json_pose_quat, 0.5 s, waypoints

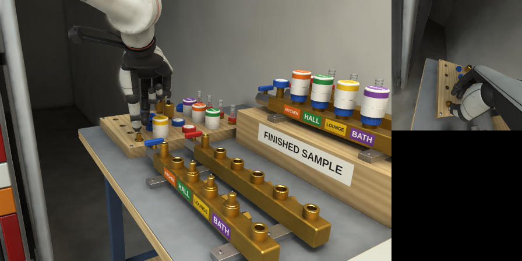R 569 6 941, -1 0 -100, 66 75 -1, 23, tips 21 45 177, 34 88 178, 9 89 178, -14 57 94, -30 55 85. Base. Camera 153 -672 1202, 62 70 -34, 75 -66 2
{"arm": {"position": [0.569, 0.006, 0.941], "rotation": [0.005, -0.352, -0.936, 0.002], "gripper": 0.023, "thumb": [0.021, 0.045, 0.177], "index": [0.034, 0.088, 0.178], "middle": [0.009, 0.089, 0.178], "ring": [-0.014, 0.057, 0.094], "little": [-0.030, 0.055, 0.085]}, "base": [0.000, 0.000, 0.000]}

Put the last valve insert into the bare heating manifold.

{"arm": {"position": [0.568, 0.003, 0.914], "rotation": [0.002, -0.348, -0.938, 0.001]}}
